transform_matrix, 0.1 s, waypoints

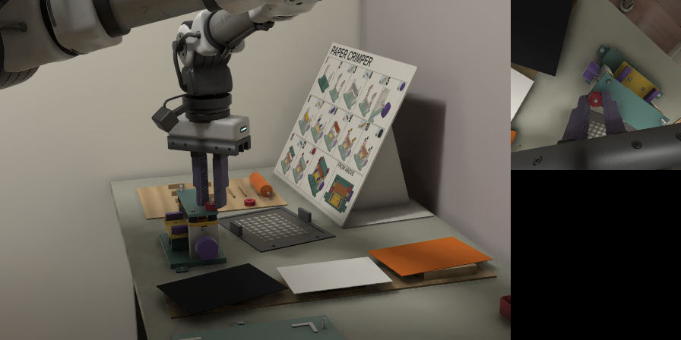R 493 221 821, 0 0 -100, -83 55 0, 19. Base. Camera 429 -958 1191, 10 96 -27, 99 -12 -3
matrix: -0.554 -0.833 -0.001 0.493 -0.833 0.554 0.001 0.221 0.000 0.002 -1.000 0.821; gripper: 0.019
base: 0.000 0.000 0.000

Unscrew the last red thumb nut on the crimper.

matrix: -0.050 -0.999 -0.001 0.493 -0.999 0.050 0.005 0.221 -0.005 0.001 -1.000 0.821; gripper: 0.028
base: -0.001 0.000 0.000
